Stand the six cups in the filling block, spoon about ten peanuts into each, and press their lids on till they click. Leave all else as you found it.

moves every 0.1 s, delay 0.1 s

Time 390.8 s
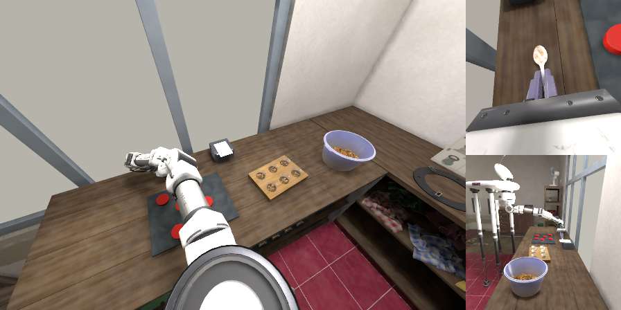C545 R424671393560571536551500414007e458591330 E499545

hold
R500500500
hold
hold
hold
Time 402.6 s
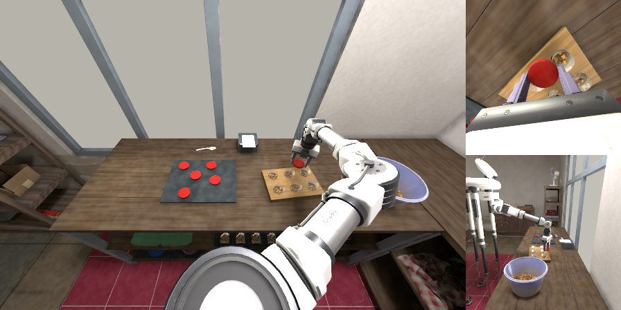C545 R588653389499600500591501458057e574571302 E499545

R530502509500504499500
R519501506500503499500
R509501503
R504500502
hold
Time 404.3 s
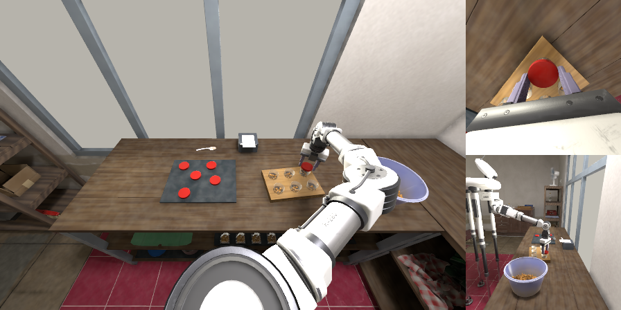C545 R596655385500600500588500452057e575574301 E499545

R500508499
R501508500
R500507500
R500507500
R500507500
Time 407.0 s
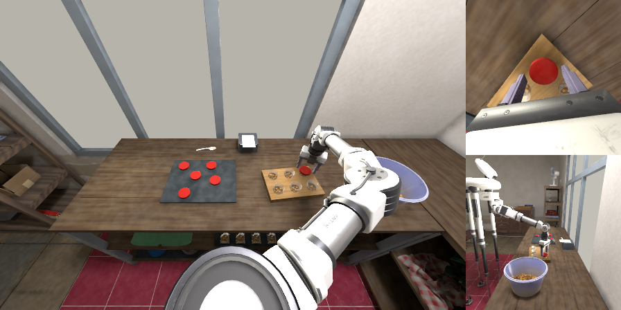C545 R596658384500600500588500452071e575574300 E499545

R461485494500494500500
R451494491500492500500
R445499490500491501500
R445500490500491501500
R446500490499491500500
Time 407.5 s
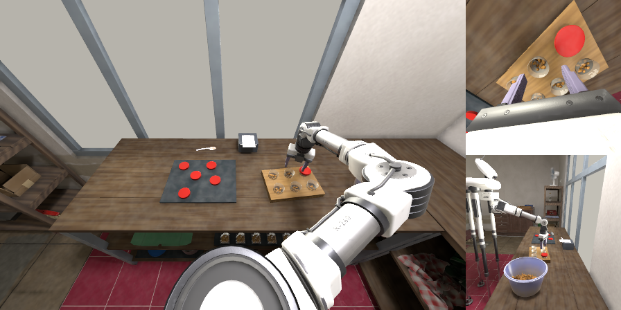C545 R575652381500600500593500463071e577564295 E499545

R446501490500491500500e494486505
R445502491500491501500e493489507
R446503490500491501500
R445504490500491500500
R446504490500491500500
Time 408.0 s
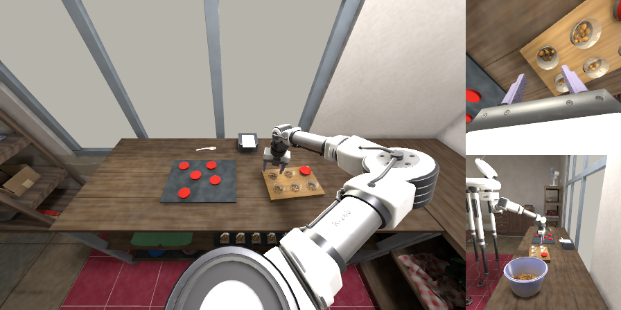C545 R546653375500600500598500478071e575558297 E499545

R446504491500491500500
R446505490499491501500
R445506490499491501500
R445506490500491500500
R446506490500492500500
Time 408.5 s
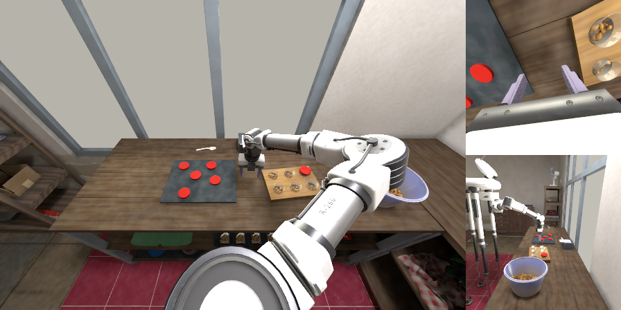C545 R517655370500600499600500494071e568558306 E499545

R446506490500492500500
R446506490500491500500
R446506490500491500500
R446506490500491501500
R446506490500491501500
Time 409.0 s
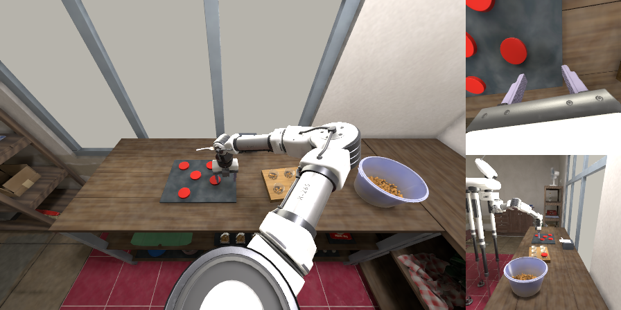C545 R489658364501600500599499510071e556560319 E499545

R446506490500491501500
R446506490500491500500
R446506490500491500500
R446506490500491500500
R450504491501492500500
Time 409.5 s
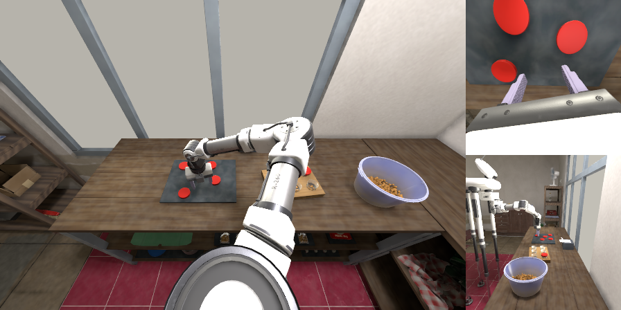C545 R460662359500600499596500527071e537564332 E499545

R457503492500494501500
R469502494500495501500
R480502496
R489501498500498500500
hold
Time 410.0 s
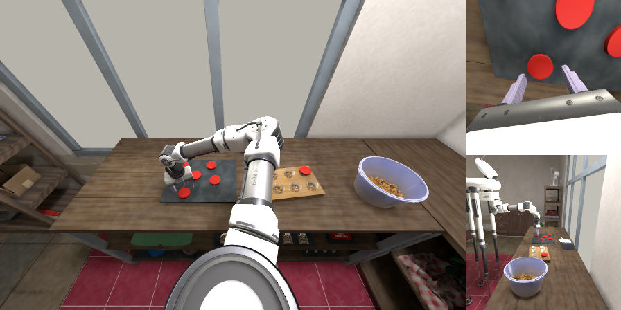C545 R441663355500600500593500537071e521568338 E499545

R499500500
hold
hold
R500508500
R500515500
R500518500
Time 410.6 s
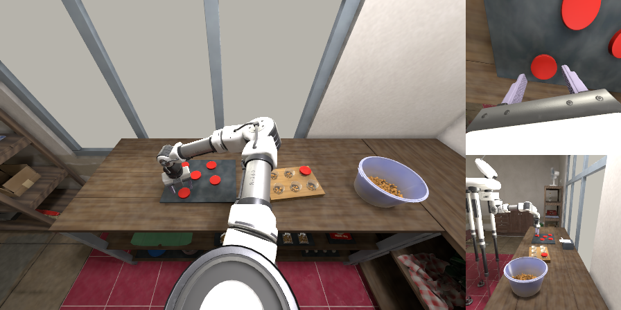C545 R439665355500600500593500537071e520569338 E499545

R500515501
R500510500
hold
R500501500
R500501500500500500460
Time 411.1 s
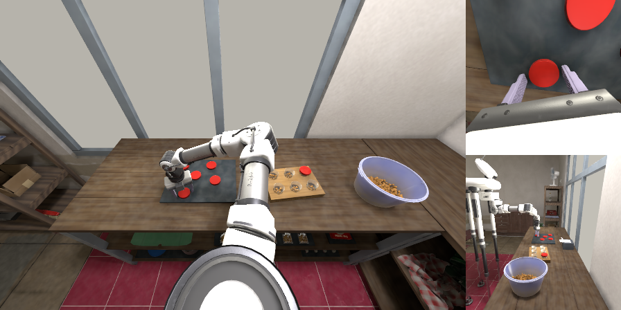C545 R439671355500600499593500537071e519573339 E499545

R500501500500500500460
R500500500500500500460
hold
hold
hold
hold
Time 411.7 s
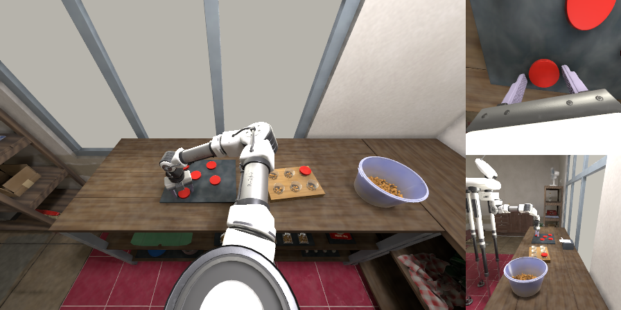C545 R439671355500600499593500537064e519573339 E499545

R500500500500500500460
R500500500500500500490
R500500500500500500490
R500500500500500500490
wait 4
R501492500
R505485501500501500500
R520484505501503500500
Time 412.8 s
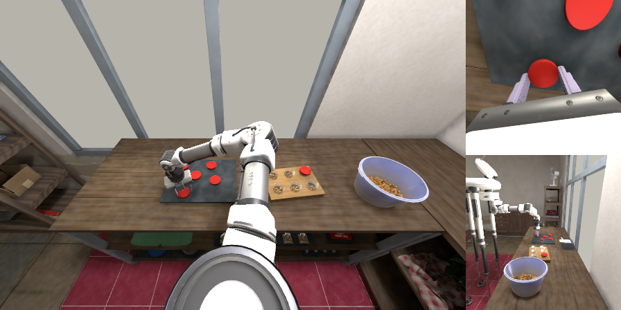C545 R440669355500600500593500537057e519572339 E499545

R536489509500506500500
R547492512500508500500
R552493512500509500500
R555493513500509500500
R555493513499509500500e538488479
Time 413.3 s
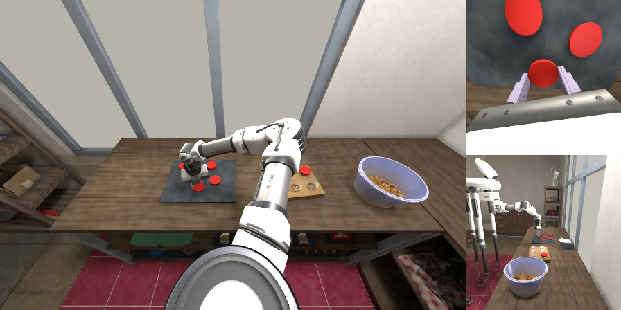C545 R461664360500600500597500526057e535566333 E499545

R555493513499509500500
R554493513500509499500
R554492513500508499500
R554492513500508500500
R555492514500509500500
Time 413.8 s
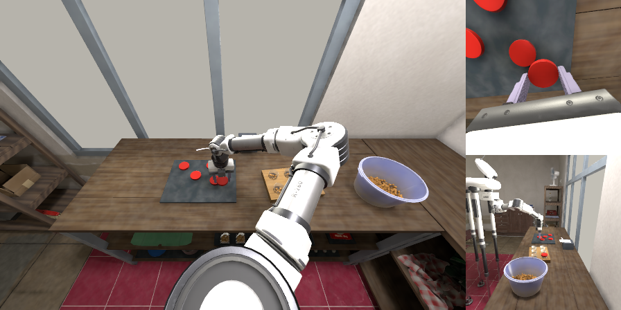C545 R490660367500600500599500510057e554561321 E499545

R555493513500509500500
R555493513500509500500
R554493513500509500500
R554494513500509499500
R555495513500509499500
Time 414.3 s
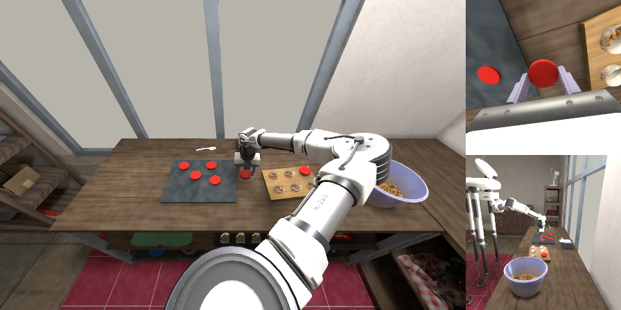C545 R518656374499600500600501494057e566560309 E499545

R555495512500509500500
R555496512500509500500
R555497513500509500500
R555498513500509499500
R555498513500509499500
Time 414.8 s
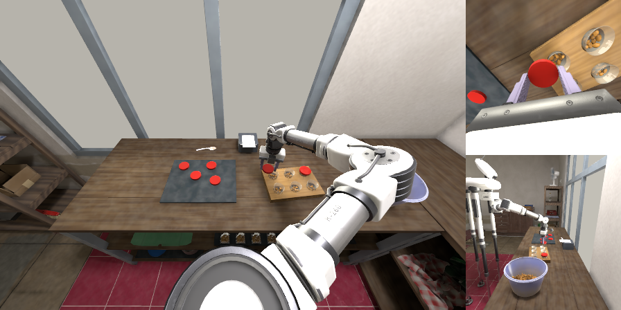C545 R548654381499600500597500477057e573562301 E499545

R553500513500509500500
R550501512500508500500
R544502510500507499500
R532501507500505499500
R520501505500504499500
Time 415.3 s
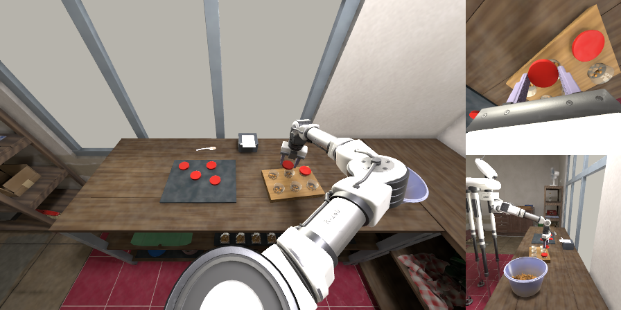C545 R575654388500600500593500463057e574569301 E499545

R510500503
R505500501
R502500500501500500500
hold
hold
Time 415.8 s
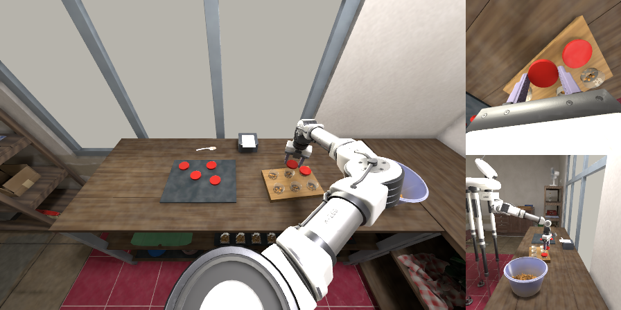C545 R578654388500600500592500461057e574569301 E499545

hold
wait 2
R496502494
R494503487e505492492
R493504484
R494503486
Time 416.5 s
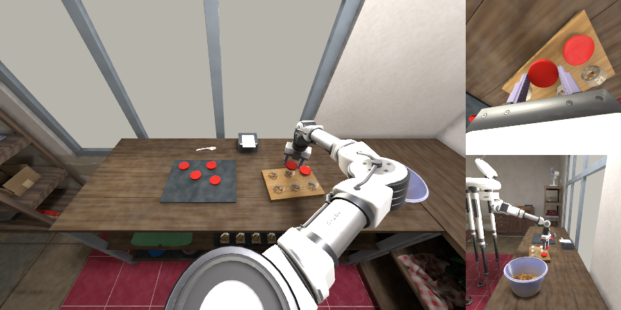C545 R576655386500600500592500461057e575568300 E499545

R496505491
R499507496
R499508499
R499508500
R500507500
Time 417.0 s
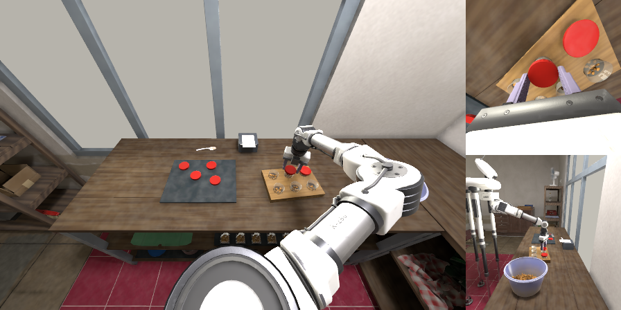C545 R574658382500600500592500461057e577567297 E499545

R500507500
R500507501
R500508501
R499511500
R500510500
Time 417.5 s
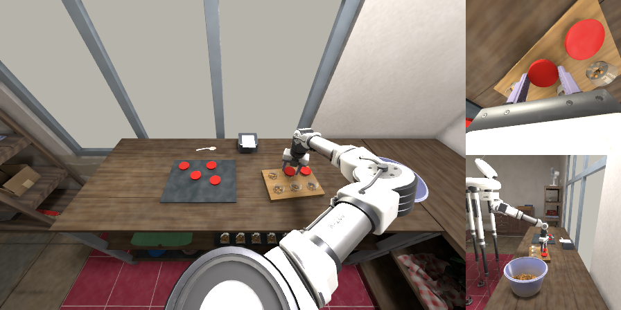C545 R574661382500600500592500461057e576570298 E499545

hold
hold
hold
R499503500500500500514
R499498500
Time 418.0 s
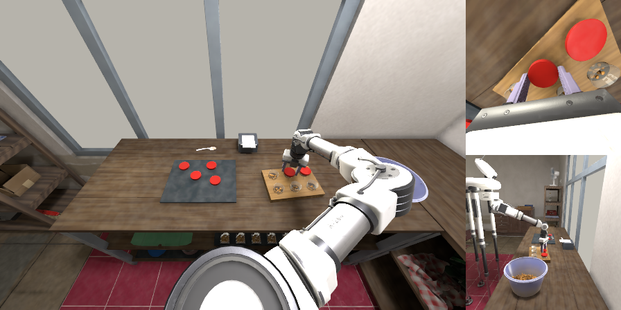C545 R575662382500600500592500461057e577570298 E499545

R499497500
hold
hold
hold
hold
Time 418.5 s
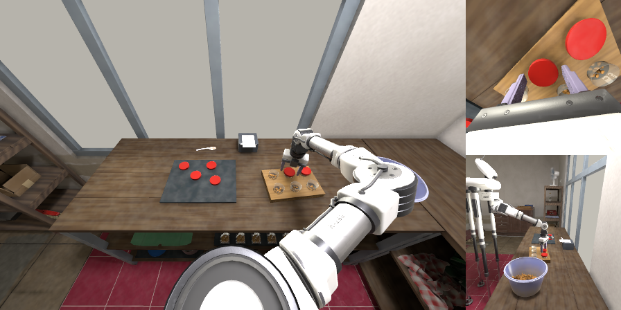C545 R574661382500600500592500461071e577569297 E499545

hold
hold
R500492500
R498484500
R489479499500498500500
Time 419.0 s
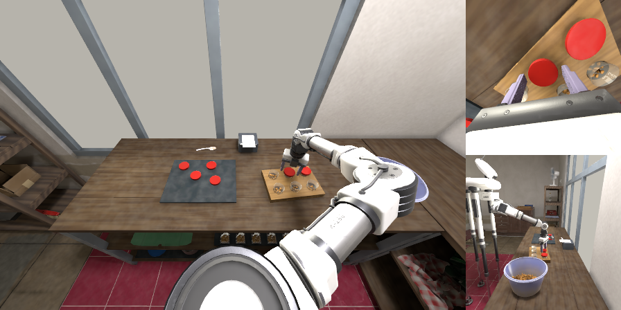C545 R574660382500600500592500461071e577569297 E499545

R477479498500497500500
R462486498499495500500
R451494497499494500500
R445501497500493501500
R446503496500493501500
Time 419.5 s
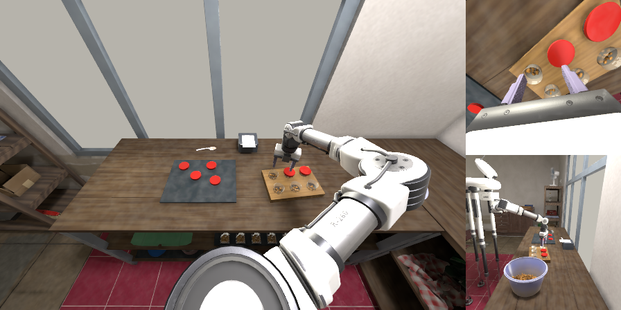C545 R559652381501600500594499467071e575562298 E499545

R446504496500493500500
R446506497500493500500e486495518
R446507497500493500500
R447508496500493500500
R446509496500493500500
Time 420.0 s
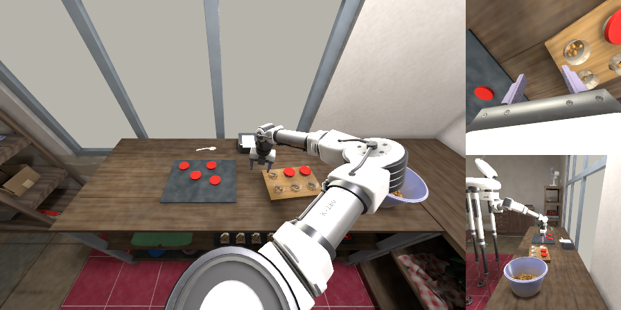C545 R531655379500600500598500479071e569559305 E499545

R446510496500493501500
R447510497500493501500
R447510497500493500500
R446509497500493500500
R447509496500493500500
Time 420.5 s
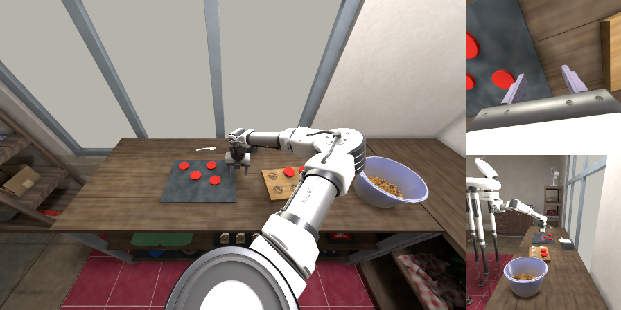C545 R503660377500600500600500492071e558562317 E499545

R451508496500493500500
R458506497500494500500
R470504498500496501500
R481503499500498501500
R490502500
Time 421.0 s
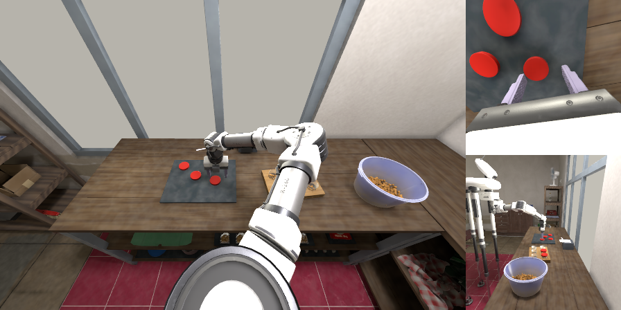C545 R479663375500600500600500503071e546566327 E499545

R495500500500499500500
hold
hold
hold
R500508499
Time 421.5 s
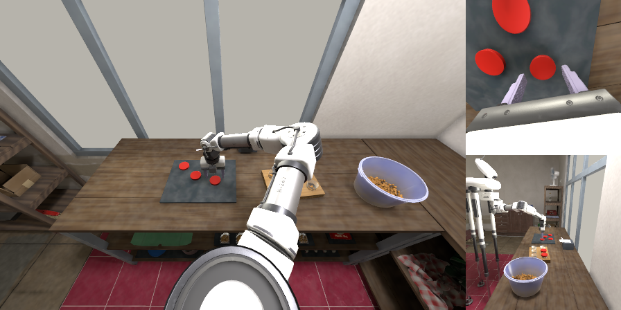C545 R477664375500600500600500504071e544566329 E499545

R499516499
R499518499
R499515500
R499509500
R500504500
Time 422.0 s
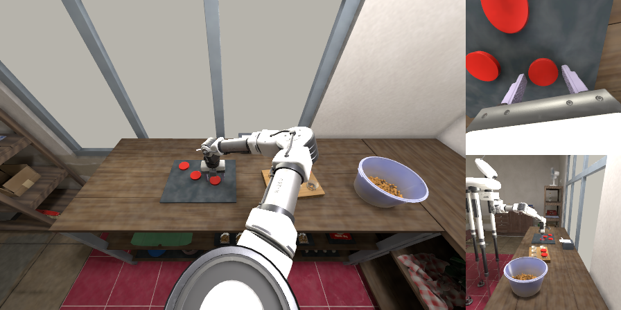C545 R476671375500600500600500505071e543571330 E499545

hold
hold
R500500500500500500460
R500501500500500500460
R500501500500500500460
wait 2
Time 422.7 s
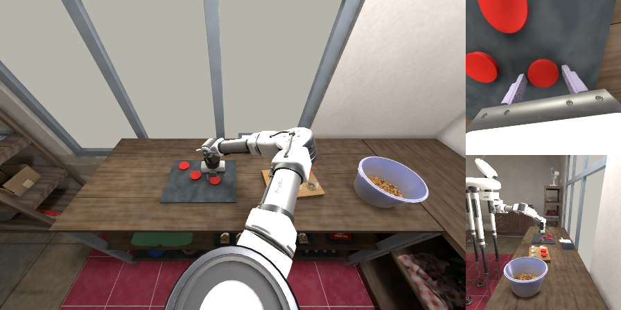C545 R476671375500600500600500504071e543571330 E499545

R500500500500500500460
R500500500500500500490
R500500500500500500490
R500500500500500500490
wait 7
R501492500
R504484501500501500500
R518482503500502500500
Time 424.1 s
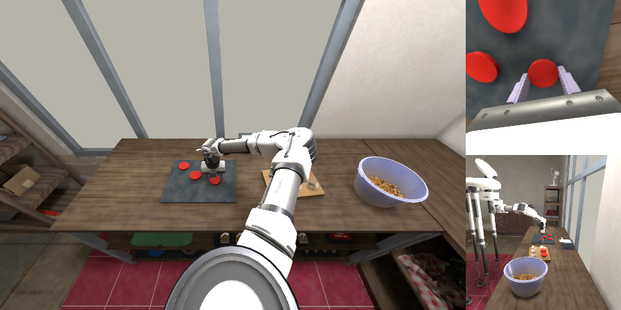C545 R476670375500600500600500504057e543570329 E499545

R534485504500504500500
R546488506500505500500
R552488507500506500500
R553488508500506500500
R554487508500507500500
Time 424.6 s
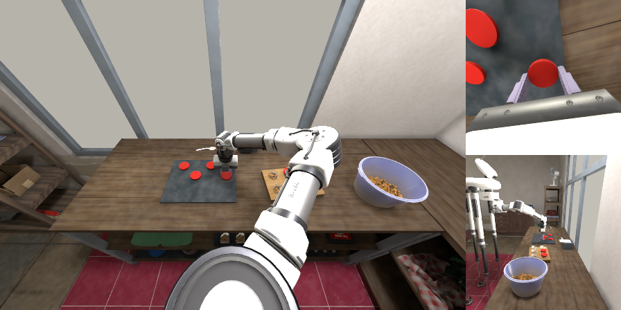C545 R494662377500600500600500497057e554565321 E499545

R554487508500507500500
R554488507500506500500e518491480
R554489507500506500500e516492481
R554490507500506499500e515498483
R554492507499506499500e514502484
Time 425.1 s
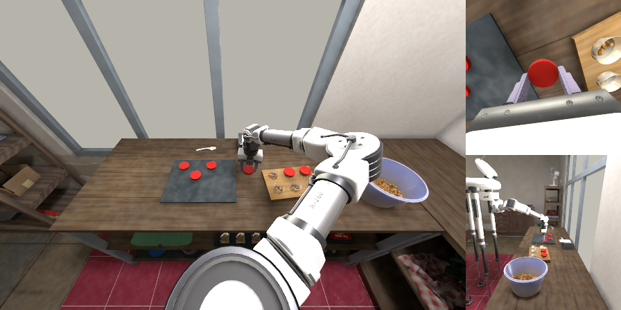C545 R523656381499600500599501485057e565560310 E499545

R553495508500506500500e512503486
R550498507500506500500
R544500506500505500500
R532501504500504500500
R520501503
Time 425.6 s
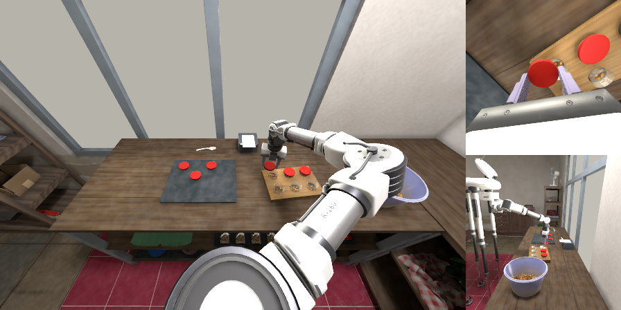C545 R549653385500600500597500475057e571563303 E499545

R510501501500501499500
R504501500
R501500500
hold
hold
hold
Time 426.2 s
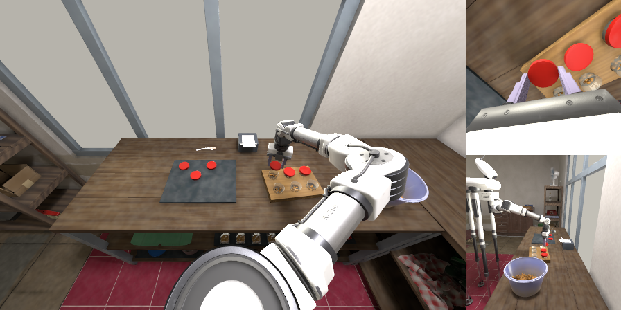C545 R555654386500600500596500473057e572564303 E499545

hold
R498502494
R496504487
R495504484
R495504486
R497506491
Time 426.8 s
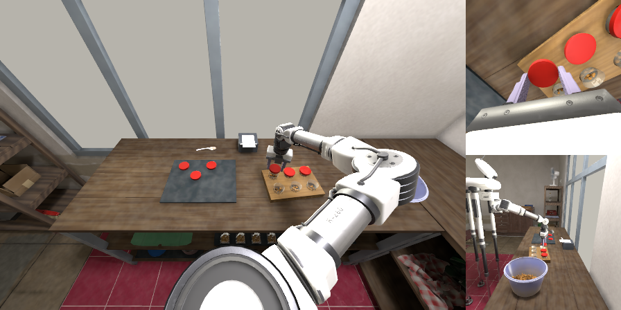C545 R553655381500600500596500473057e574563300 E499545

R499507496
R500508499
R500508500
R500507500
R500507500
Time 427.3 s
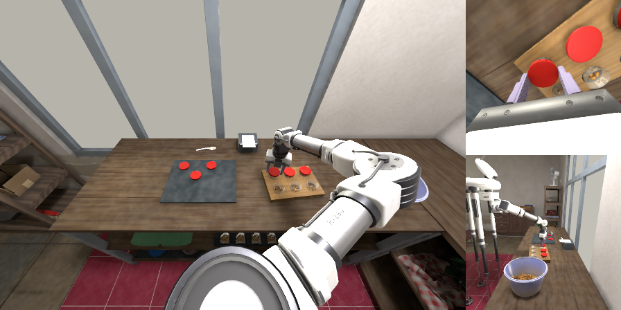C545 R553659379500600500596500473057e575564299 E499545

R500507500
R500508500
R500509500
R500509500
R500509500
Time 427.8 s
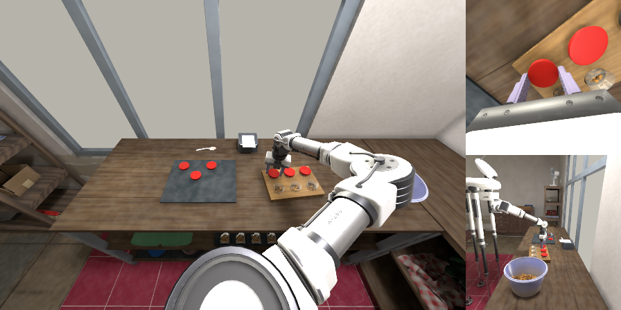C545 R553662379500600500596500473057e575566300 E499545

hold
hold
R499503500500500500514
R499498500
R499497500
hold
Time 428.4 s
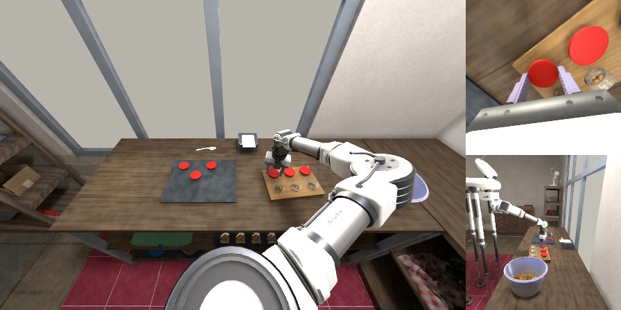C545 R553661379500600500596500473059e575565299 E499545

hold
hold
hold
hold
R500491500
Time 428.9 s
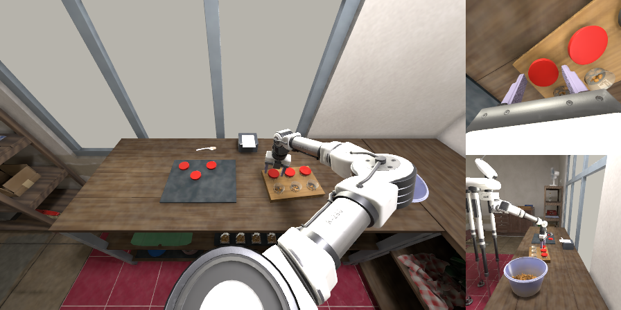C545 R553661379500600500596500473071e575565299 E499545

R498484500
R487481500500498500500
R472484501500496500500
R457493502500494500500
R448501503500493500500
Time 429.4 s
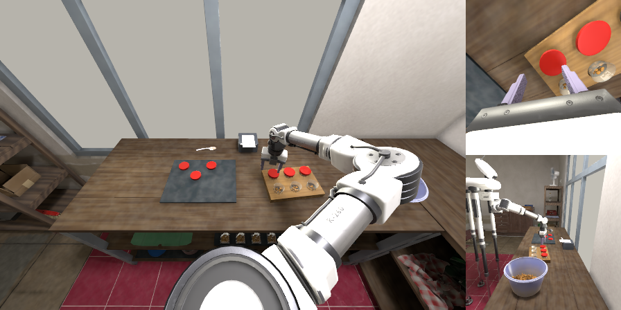C545 R545654379500600500597500477071e574561300 E499545

R444506502500493500500e482499523
R443506502500492500500e480499524
R443506502500492501500e478503526
R443506503500492501500
R444506502500492500500
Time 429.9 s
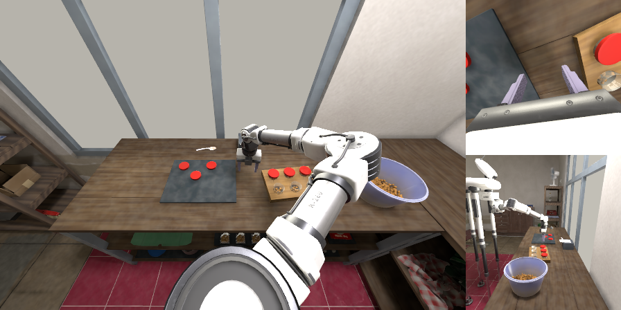C545 R515657380500600500600500490071e564561311 E499545

R444506502500492500500
R443506502500492500500
R443506502500492500500
R444506503500493501500
R444505503500493501500
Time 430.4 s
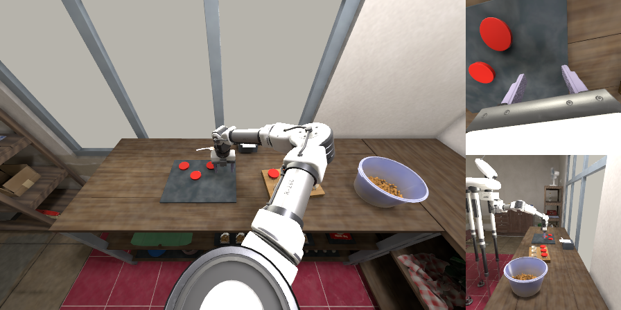C545 R486660381500600500600500505071e549564325 E499545

R444506502500492500500
R445506502501492500500
R449506502501493500500
R454505501500494500500
R466503501500495500500
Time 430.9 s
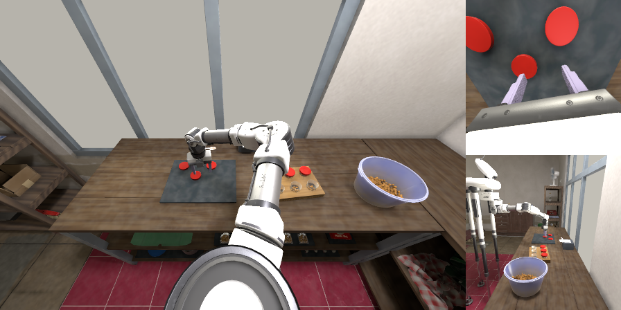C545 R457663383500600500598500518071e529570336 E499545

R479502501500497501500
R490501500
R495500500
hold
hold
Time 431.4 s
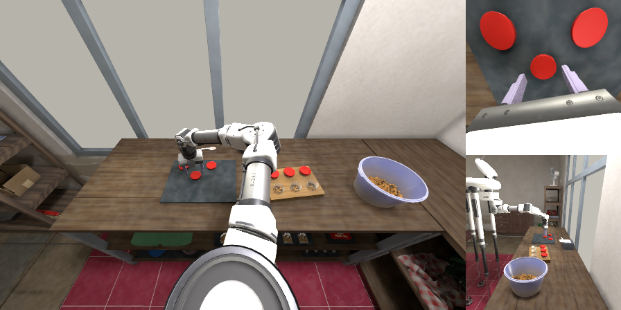C545 R449664383499600500598501522071e521572338 E499545

hold
R500508500
R500515500
R500518500
R500515501
R500510501
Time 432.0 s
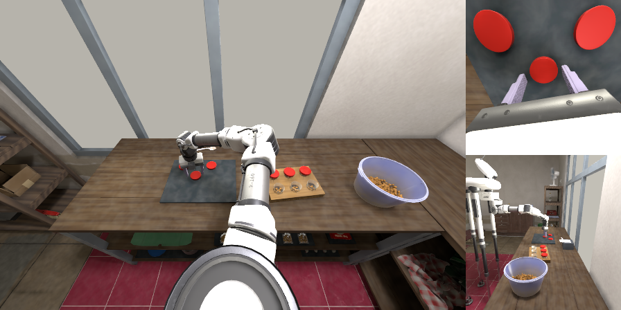C545 R449668383499600500598501522071e520575339 E499545

R499504500
hold
hold
R500500500500499500460
R500501500500499500460
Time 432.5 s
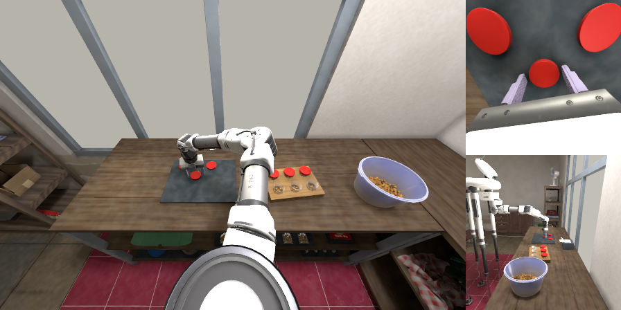C545 R449671383499600500597501522071e519577339 E499545

R500501500500500500460
R500500500500500500460
R500500500500500500490
R500500500500500500490
R500500500500500500490
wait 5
R501492500
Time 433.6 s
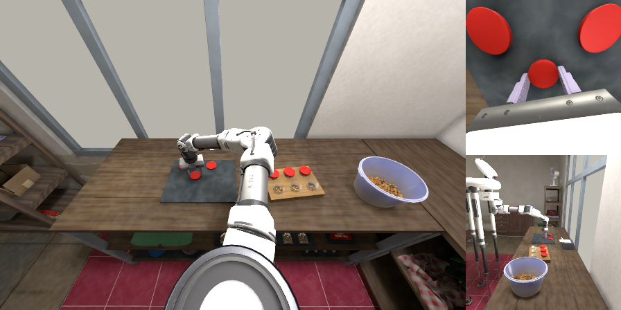C545 R449671383499600500597501523057e519577339 E499545

R505483500500501500500
R519479498500504500500
R536480497500506500500
R548482496500507500500e539479485
R553483496500508500500
